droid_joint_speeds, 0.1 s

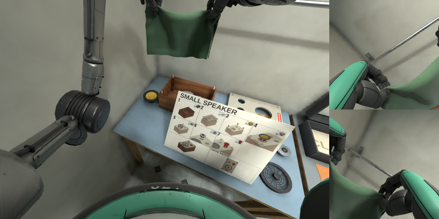R joints 124 57 -101 127 44 -70 90, 515 -137 521, 58 11 -81, 82 -13 56, 0, tips 17 42 123, 23 58 125, 5 55 124, -10 43 56, -22 42 51. L joints 61 -1 -19 101 13 -94 14, 570 24 526, 40 -16 -90, -86 26 -43, 2, tips 15 -39 123, 21 -56 125, 5 -56 125, -12 -52 120, -28 -51 109. Torso joints 353. Base. Head 0 50. Camera 84 -2 625, 62 0 -78, 0 -100 0

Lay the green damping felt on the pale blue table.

[-0.02, -0.12, 0.00, -0.06, -0.01, -0.03, 0.03, 1.00, 0.000, 0.000, 0.000, 0.000, 0.000, 0.000, 0.000, 0.000, 0.000, 0.000, 0.000, 0.000, 0.000, 0.000, 0.000, -0.03, 0.04, 0.06, 0.00, 0.05, 0.03, -0.04, 1.00, 0.000, 0.000, 0.000, 0.000, 0.000, 0.000, 0.000, 0.000, 0.000, 0.000, 0.000, 0.000, 0.000, 0.000, 0.000, 0.000, -0.020, 0.018, 0.46, 0.00, 0.00]
